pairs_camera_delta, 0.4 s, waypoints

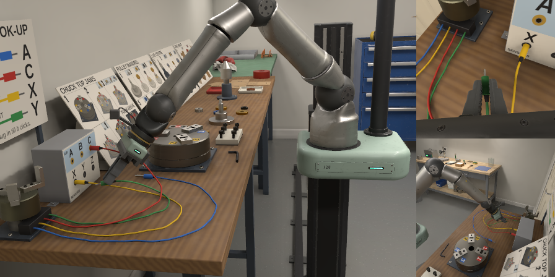R -253 102 1124, -60 80 2, -31 -26 91, 10. Camera 484, -5 -95 -29

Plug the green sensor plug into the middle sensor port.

position x=-21 y=-12 z=+69 rotation rx=+1.2 ry=+22.7 rz=+7.4 grip=-10
